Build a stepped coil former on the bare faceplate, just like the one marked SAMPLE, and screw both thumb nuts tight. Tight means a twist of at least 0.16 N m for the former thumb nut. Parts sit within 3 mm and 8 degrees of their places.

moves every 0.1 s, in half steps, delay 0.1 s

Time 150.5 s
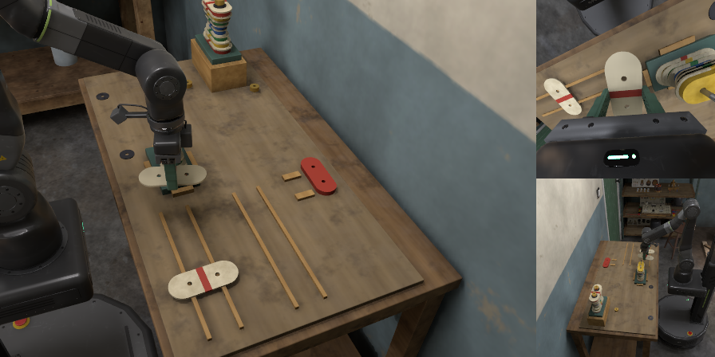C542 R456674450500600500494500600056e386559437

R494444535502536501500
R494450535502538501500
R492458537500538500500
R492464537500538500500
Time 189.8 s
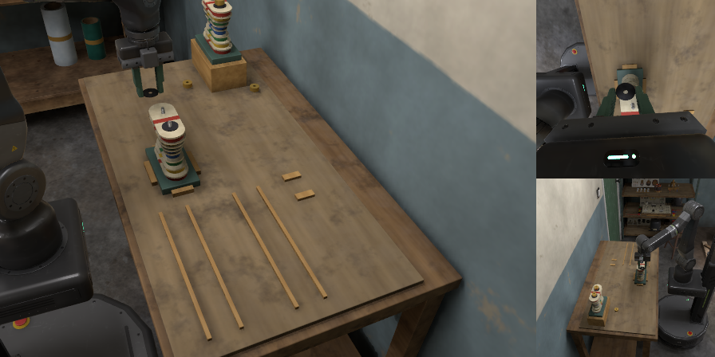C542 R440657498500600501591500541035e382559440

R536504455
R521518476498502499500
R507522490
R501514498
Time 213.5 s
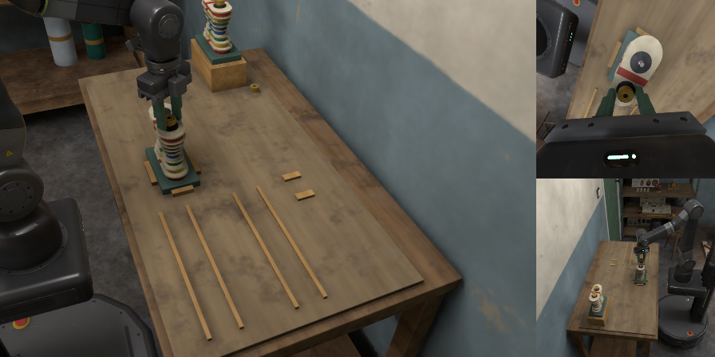C542 R452663478500600500549500587037e382558437

R500500500500398500500
R500500500500398500500
R501500498500398500500
R500500497500398500500
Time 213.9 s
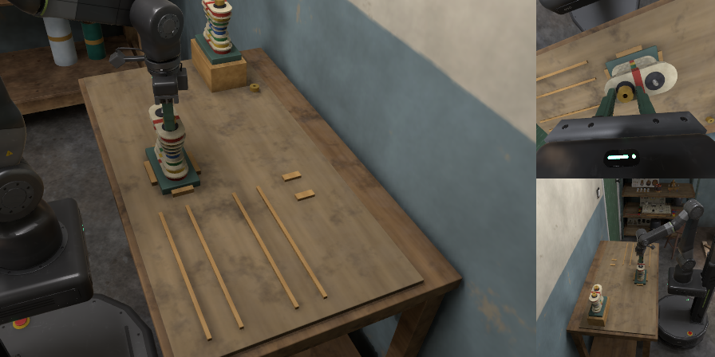C542 R452663478500600500473500596037e382558437

R498498499500398500500
R500498500500398500500
R500500500500398500500
R500500500500396500500
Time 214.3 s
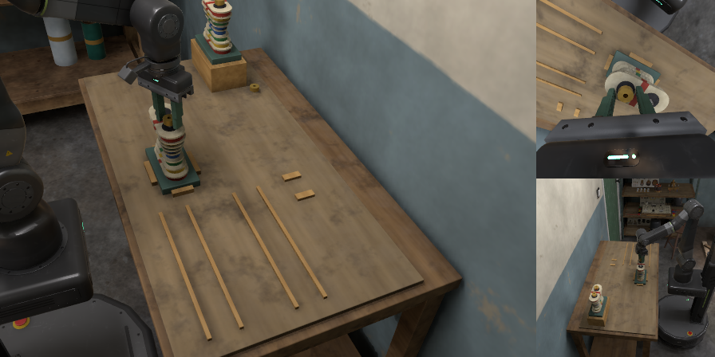C542 R452663478500600500413500549037e382558437

R498500499500396500500
R498500499500398500500
R500500500500398500500
R500498500500398500500
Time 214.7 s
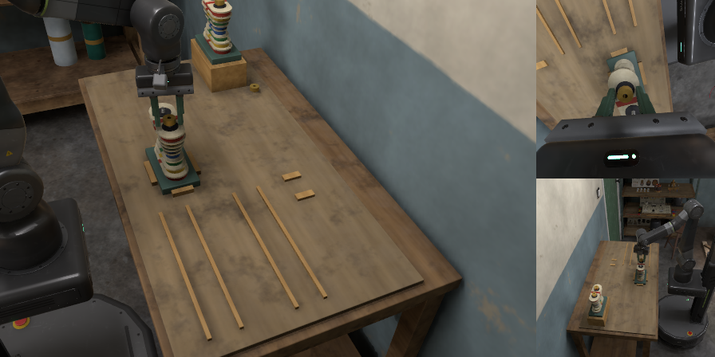C542 R452663478500600500404500473037e382558437

R500498500500398500500
R500500500501400498500
R500500500501432498500
R498500499500474500500
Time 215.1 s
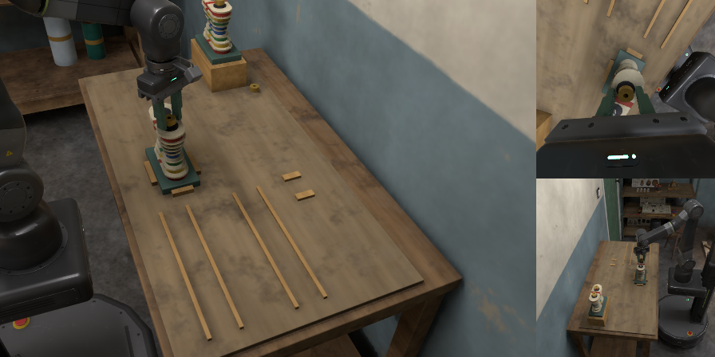C542 R452663478500600500447500415037e382559437

hold
R501500498500500500486
hold
hold
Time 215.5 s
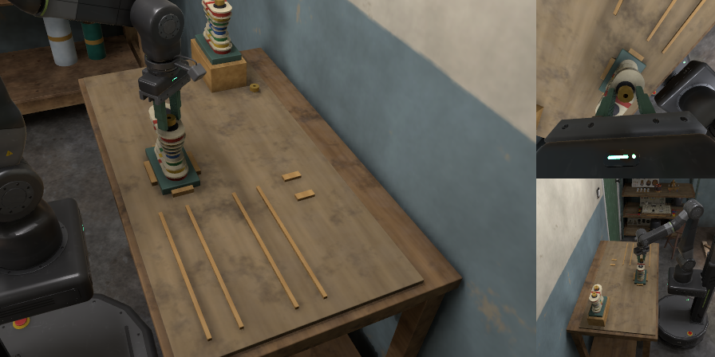C542 R452663478500600500452500412037e382559437

hold
hold
hold
R498498499500504500500
R498500499500536500500
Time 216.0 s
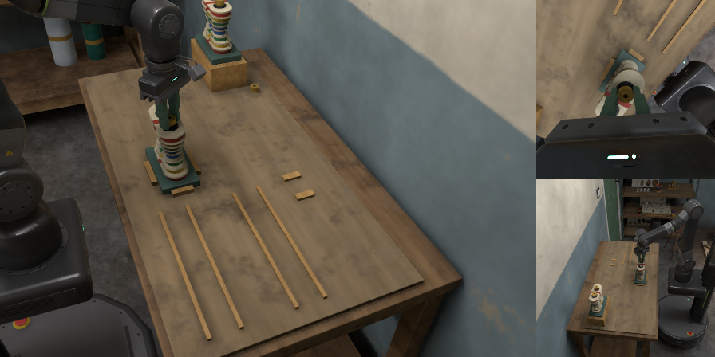C542 R452663478500600500452500412027e382559437

R498500499500576500500
R498500499500598500500
R500500500500602500500
R500500500500602500500
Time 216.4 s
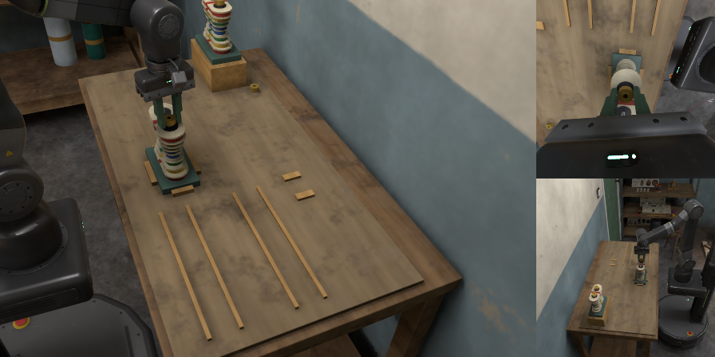C542 R452663478500600500412500453027e382558437

R500500500500602500500
R500500500500602500500
R500500500500602500500
R500500500500604500500
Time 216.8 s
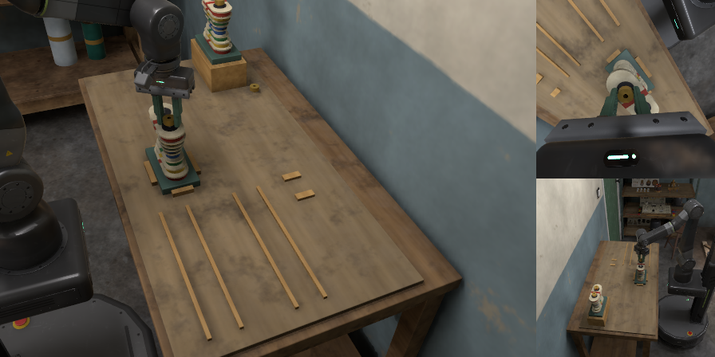C542 R452663478500600500404500529027e382558437

R500500500500604500500
R500500500500602500500
R500500500500602500500
R500500500500602500500
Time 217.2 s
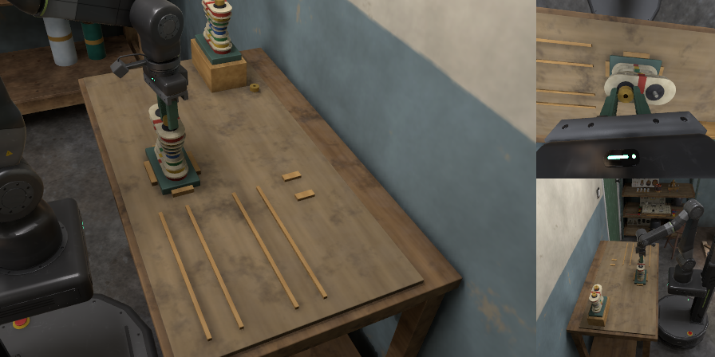C542 R452663478500600500453500588027e382558437

R500500500500602500500
R500500500500604500500
R500500500500604500500
R500500500500602500500
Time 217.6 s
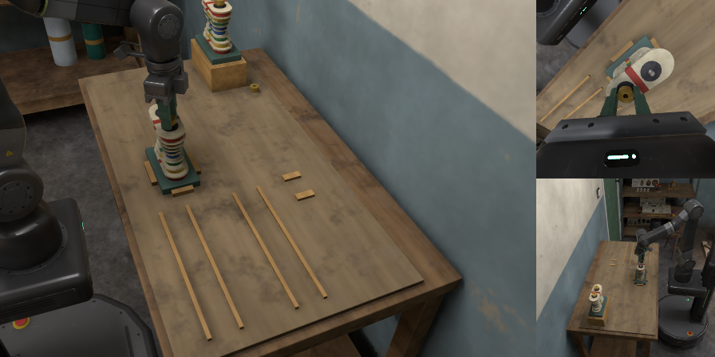C542 R452663478500600500530500596027e382559437

R500500500500602500500
R500500500500602500500
R500500500500602500500
R500500500500604500500
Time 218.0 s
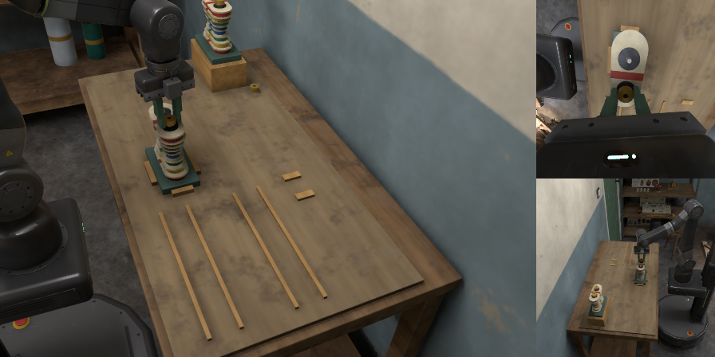C542 R452663478500600500588500547027e382559437

R498500499500604500500
R498500499500602500500
R498500499500600500500
R498498499500568500500
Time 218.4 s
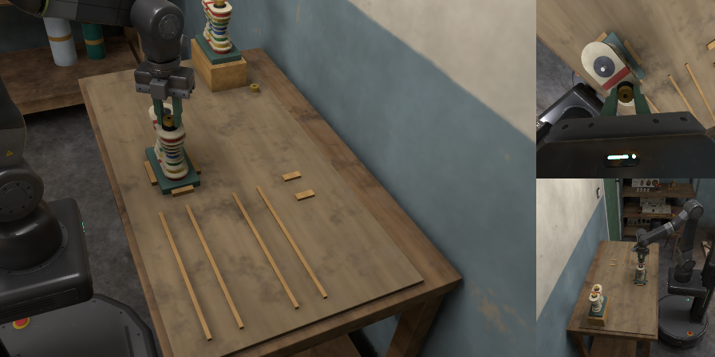C542 R452663478500600500596500471027e382559437

R498498499500526500500
hold
hold
R498498499500500500510
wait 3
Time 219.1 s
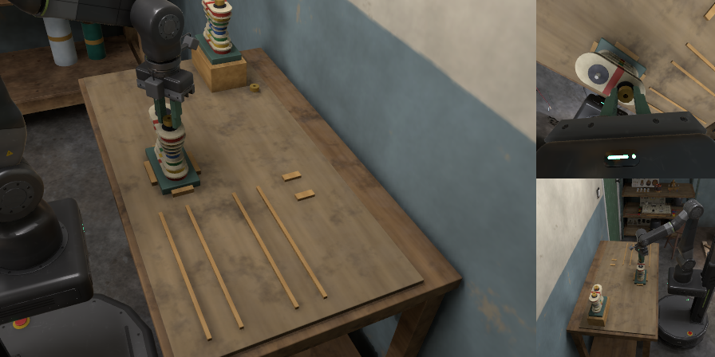C542 R452663478500600500588500452027e382559437

hold
R500500500
R500500500500484500500
R500500500500444500500
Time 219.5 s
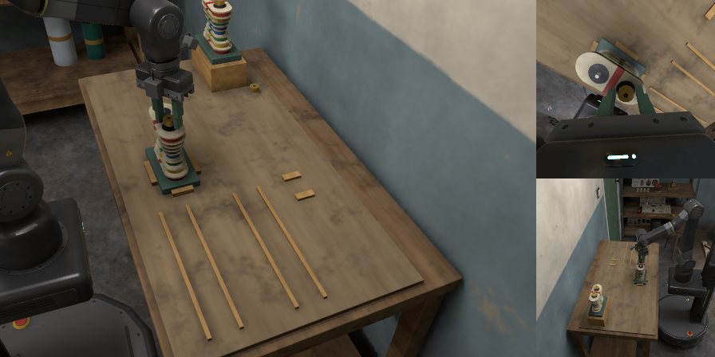C542 R452663478500600500588500452037e382558437

R500500500500410500500
R500500500500398500500
R498500499500398500500
R500500497500398500500
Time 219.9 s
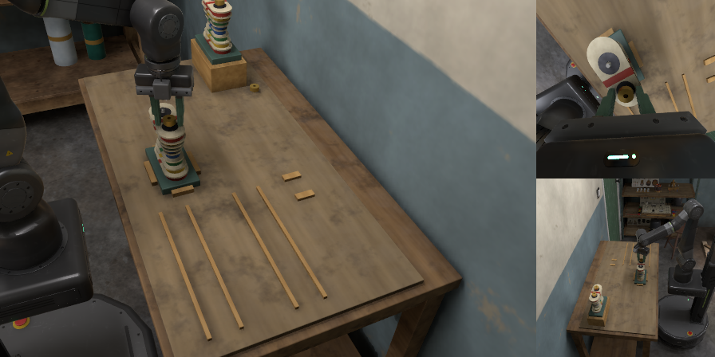C542 R452663478500600500600500508037e382559437

R501498498500398500500
R500498500500398500500
R500500500500398500500
R500500500500396500500
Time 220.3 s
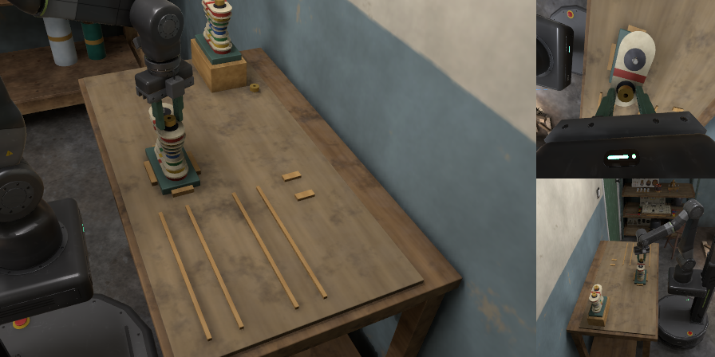C542 R452663478500600500565500576037e382558437

R498500499500396500500
R498500499500398500500
R500500500500398500500
R500500500500398500500
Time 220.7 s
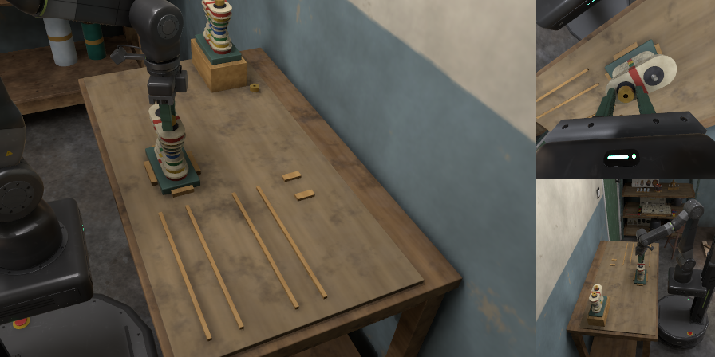C542 R452663478500600500492500600037e382558437

R500500500500398500500
R500498500500398500500
R500498500500398500500
R498500499500398500500
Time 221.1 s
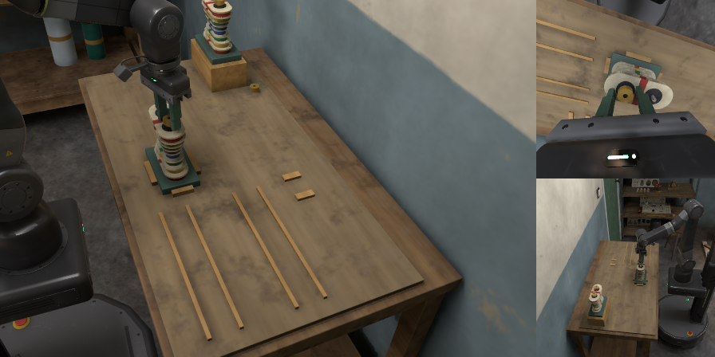C542 R452663478500600500424500565037e382558437

R498500499500398500500
R501500498498396499500
R501500498498396499500
R498500499500398500500
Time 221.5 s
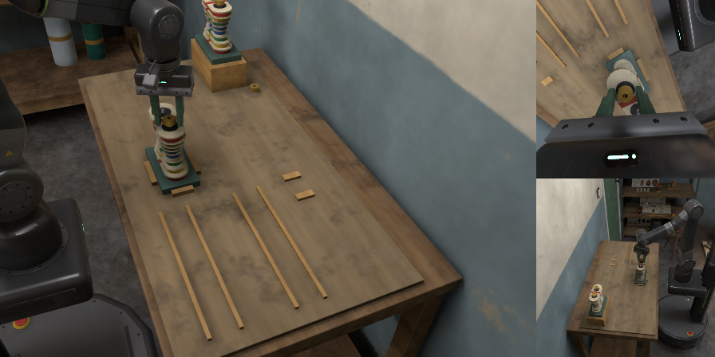C542 R452663478500600500400500492037e382559437

R498498499500398500500
R500498500500398500500
R500500500500414500500
R500500500500454500500
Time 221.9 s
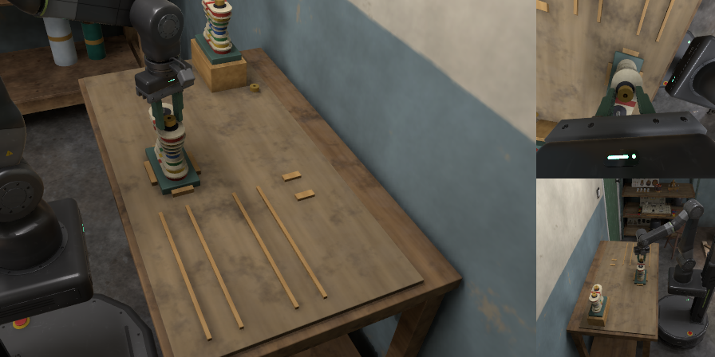C542 R452663478500600500435500424037e382559437

hold
hold
R498500499500500500486
hold
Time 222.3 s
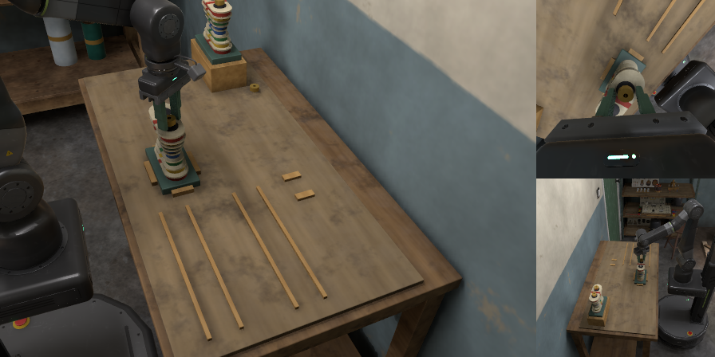C542 R452663478500600500452500413037e382559437

hold
hold
hold
hold
R500500500500516500500
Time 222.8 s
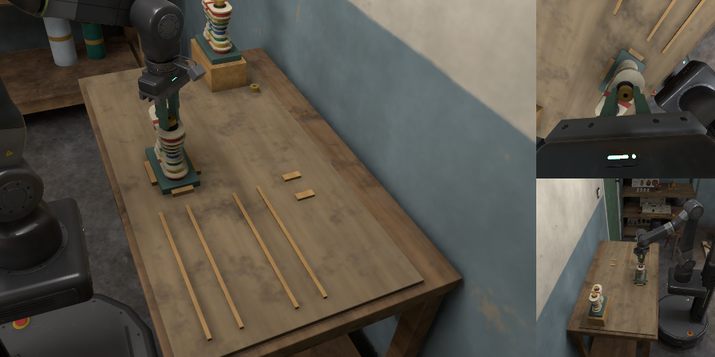C542 R452663478500600500452500412027e382559437

R500500500500556500500
R500500500500590500500
R500500500500602500500
R500500500500602500500
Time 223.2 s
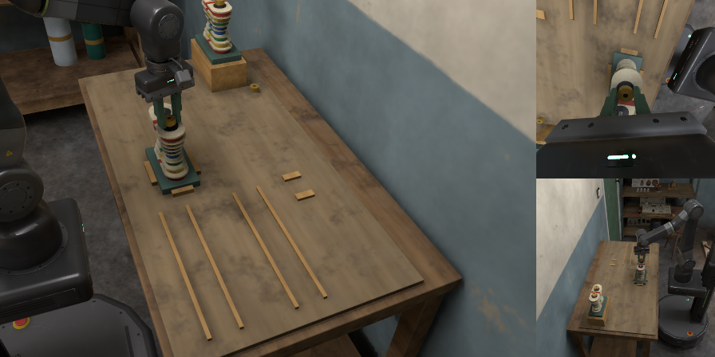C542 R452663478500600500417500445027e382559437

R500500500500602500500
R498500499500602500500
R498500499500602500500
R498500499500602500500
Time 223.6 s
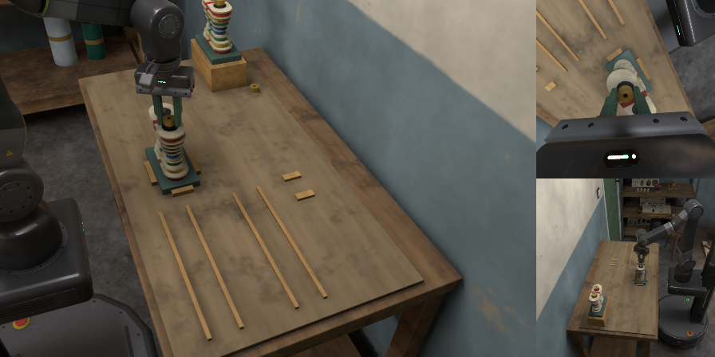C542 R452663478500600500402500520027e382559437

R498500499500604500500
R498500499500604500500
R498500499500602500500
R498500499500602500500
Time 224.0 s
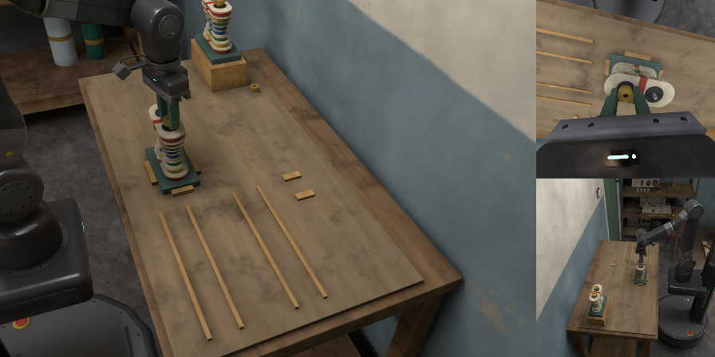C542 R452663478500600500445500583027e382559437

R498500499500602500500
R498500499500602500500
R498500499500602500500
R498500499500602500500
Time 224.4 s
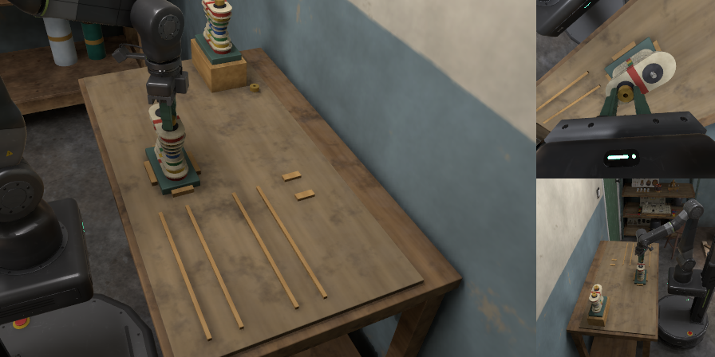C542 R452663478500600500519500598027e382559437

R498500499500602500500
R497500500500604500500
R497500500500604500500
R499500502500602500500
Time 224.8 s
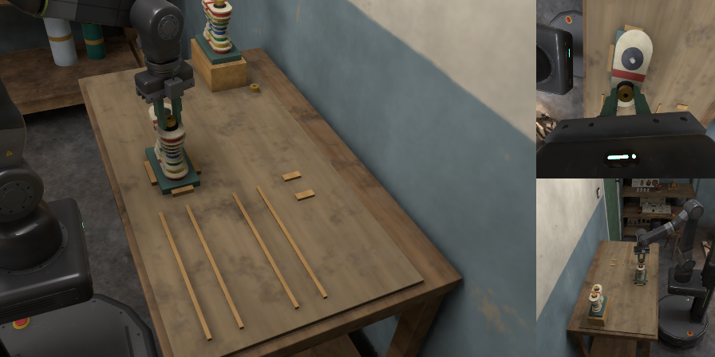C542 R452663478500600500583500555027e382558437

R499500502500602500500
R499500502500602500500
R500500500500602500500
R500500500500586500500
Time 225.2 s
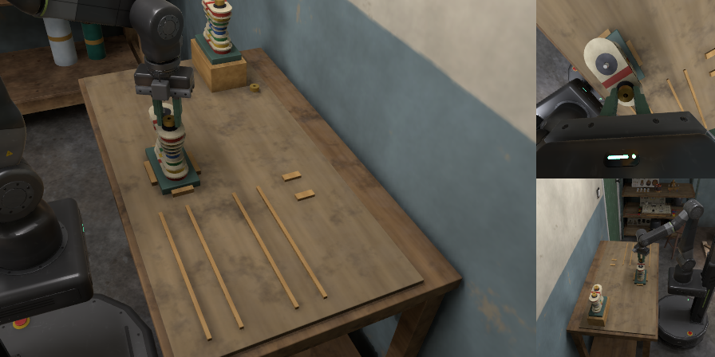C542 R452663478500600500598500481027e382559437

R500500500500546500500
R500500500500514500500
hold
hold
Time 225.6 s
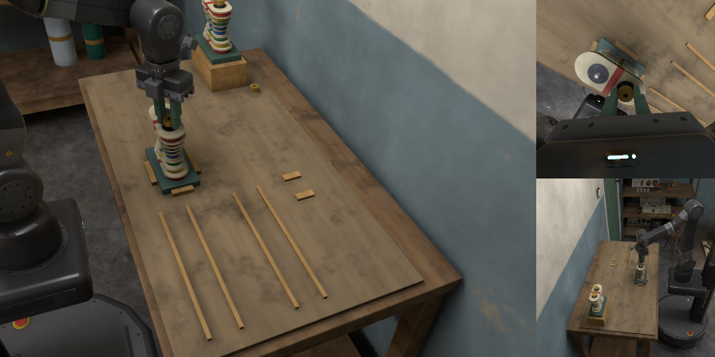C542 R452663478500600500588500452027e382559437

R500500500500500500510
hold
hold
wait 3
R500498500500482500500
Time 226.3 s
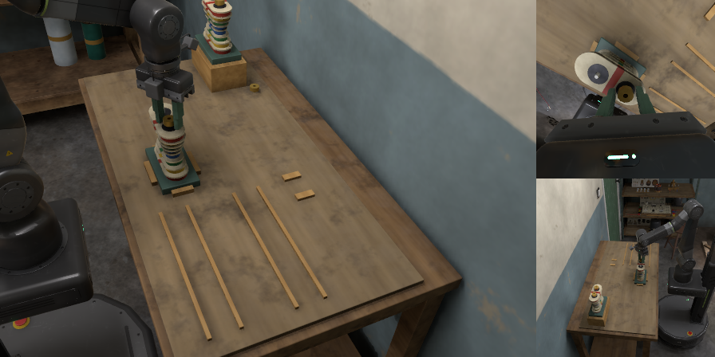C542 R452663478500600500588500452037e382559437

R500498500500442500500
R498500499500408500500
R498500499500396500500
R500500500500396500500
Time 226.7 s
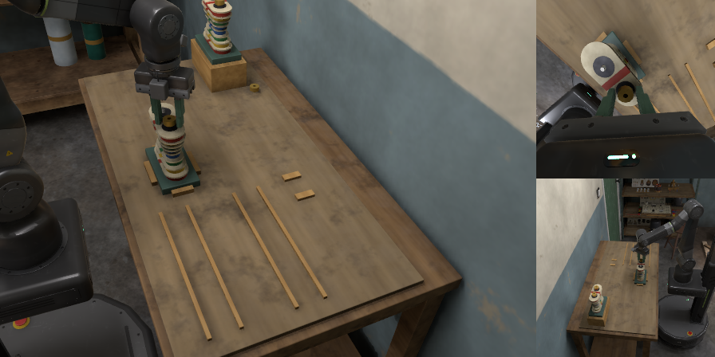C542 R452663478500600500599500490037e382559437

R500500500500396500500
R500500500500394500500
R500500500500394500500
R498500499499396502500
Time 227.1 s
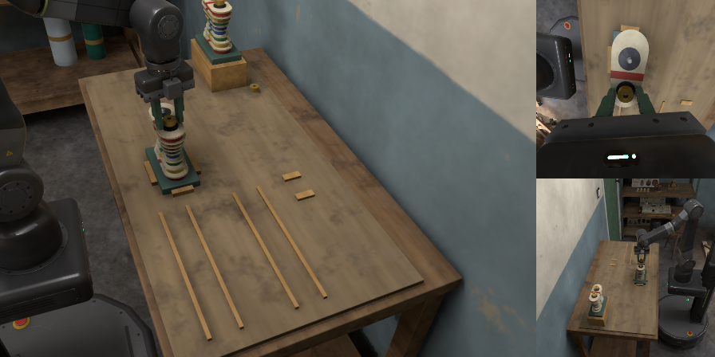C542 R452663478501600500576500565037e382558437

R498498499499396502500
R500498500500394500500
R500500500500394500500
R500500500500394500500
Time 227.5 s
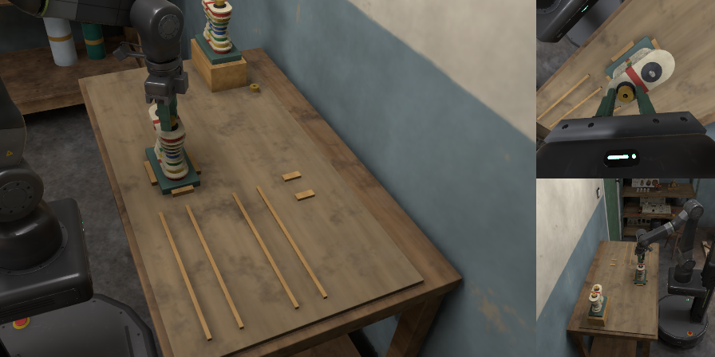C542 R452663478500600500517500599037e382559437

R500500500500396500500
R500500497500396500500
R500500497500394500500
R500498500500394500500
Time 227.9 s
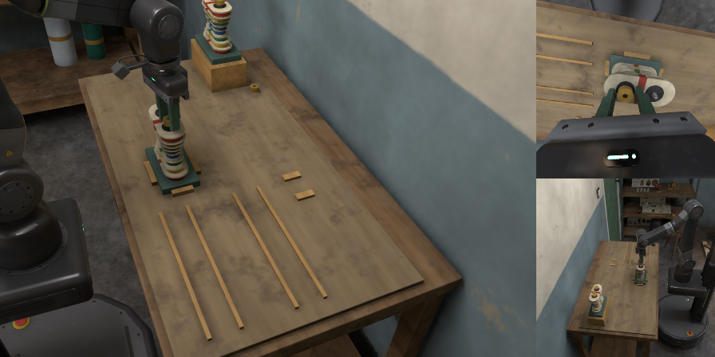C542 R452663478500600500433500574037e382559437

R500498500500396500500
R500500500500396500500
R498500499500394500500
R498500499500394500500
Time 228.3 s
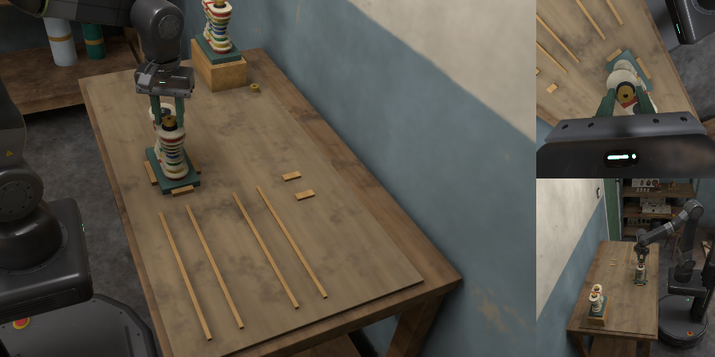C542 R452663478500600500400500503037e382559437

R500500500500396500500
R500500500500396500500
R500500500500394500500
R498498499500394500500
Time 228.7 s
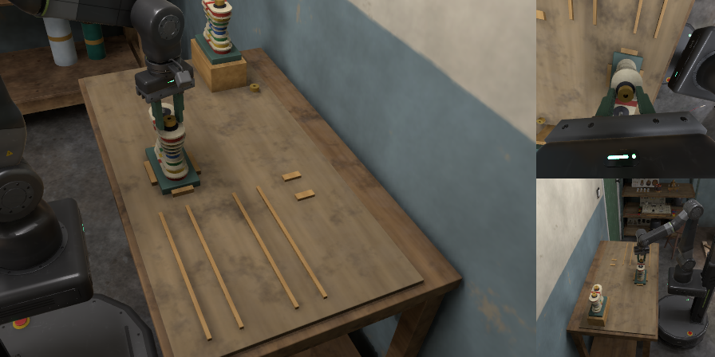C542 R452663478500600500429500430037e383559437

R500498500500396500500
R500500500500412500500
R500500500500452500500
hold
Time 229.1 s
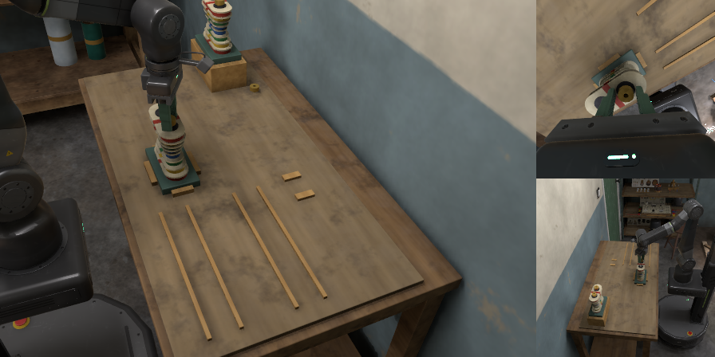C542 R452663478500600500496500400037e383559438

hold
R500500497501500498486
hold
hold
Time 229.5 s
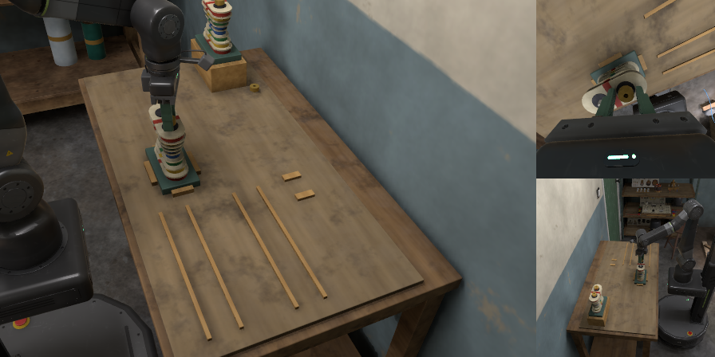C542 R452663478500600500503500400037e382559437

hold
hold
hold
R500500500500518500500
